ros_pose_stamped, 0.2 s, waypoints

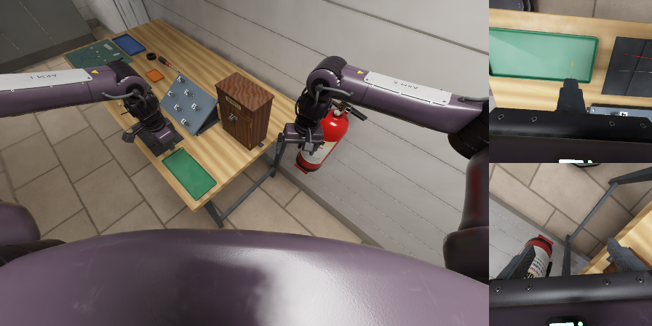R 487 -155 138, 0 0 -100, 0 100 0, 110. L 494 310 116, 3 -3 -100, 67 74 0, 0. Base. Camera 123 5 665, 50 3 -87, 6 -100 0
right_pose: {position: {x: 0.4874, y: -0.1549, z: 0.1376}, orientation: {x: 0.000, y: -1.000, z: 0.001, w: 0.001}}
right_gripper: {position: 0.1100}
left_pose: {position: {x: 0.4937, y: 0.3097, z: 0.1164}, orientation: {x: 0.359, y: 0.933, z: -0.008, w: 0.018}}
left_gripper: {position: 0.0000}
base: {forward: 0.0000, left: 0.0000, turn_left: 0.000}

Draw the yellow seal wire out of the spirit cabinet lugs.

right_pose: {position: {x: 0.4874, y: -0.1548, z: 0.1377}, orientation: {x: 0.000, y: -1.000, z: 0.000, w: 0.000}}
left_pose: {position: {x: 0.4941, y: 0.3098, z: 0.1160}, orientation: {x: 0.360, y: 0.933, z: -0.007, w: 0.016}}
left_gripper: {position: 0.0003}
base: {forward: 0.0001, left: -0.0002, turn_left: 0.000}
